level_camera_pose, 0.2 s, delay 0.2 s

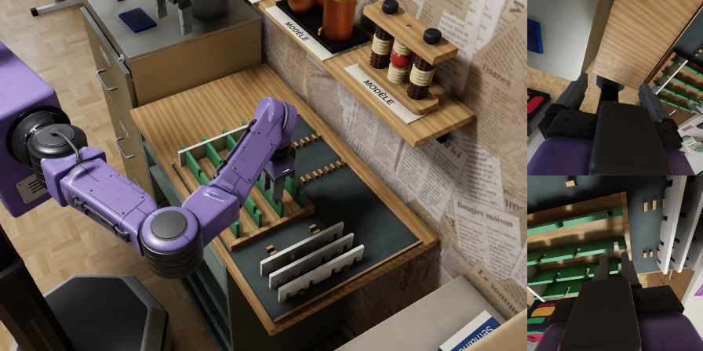R 21 902 783, 0 100 0, 51 1 -86, 24. L -227 735 1206, 0 100 0, 69 0 -72, 94. Base. Camera 1019, 0 74 67, 100 0 0
R505726446500600500551501414024 L443684552500600500569500428094 B500500500

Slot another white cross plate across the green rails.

R520730424500600500551500414024 L443684551
